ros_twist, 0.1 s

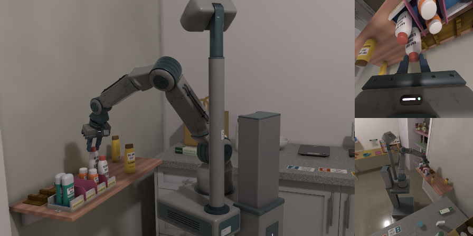R 517 272 1105, 46 -5 -89, 10 99 0, 28. Base. Camera -866 1088 1501, 71 -68 -17, -69 -72 -2

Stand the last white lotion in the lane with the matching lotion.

twist: {linear: {x: -0.009, y: -0.013, z: -0.075}, angular: {x: 0.00, y: 0.00, z: 0.04}}
gripper: {position: 0.019}
cmd_vel: {linear: {x: 0.000, y: 0.000}, angular: {z: 0.00}}
